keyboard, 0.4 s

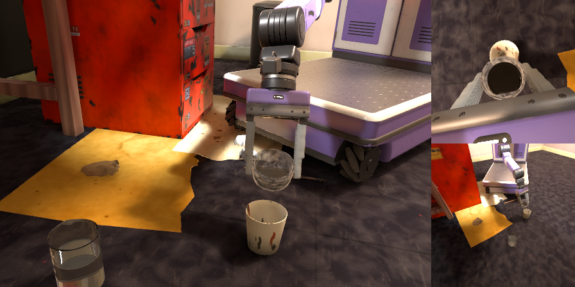R 112 293 552, -5 90 -44, -99 0 12, 74. Camera 422, 1 40 92, 100 -3 0

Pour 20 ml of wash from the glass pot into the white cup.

> a4 f4 s13 i7 l1 x10
